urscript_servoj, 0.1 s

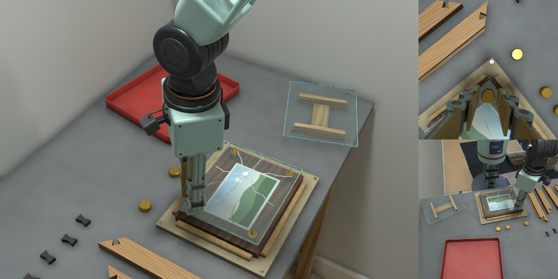R joints 3 45 106 0 29 134, 785 -41 77, 0 0 -100, 69 -73 0, 34. Torso joints 168. Camera 456 507 808, 35 -65 -68, -87 -49 2
servoj([0.0527, 0.7814, 1.8554, -0.0070, 0.5072, 2.3375])
rq_move(206)
set_torso([0.168])

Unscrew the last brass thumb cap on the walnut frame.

servoj([0.0533, 0.7817, 1.8541, -0.0044, 0.5099, 2.6051])
rq_move(255)
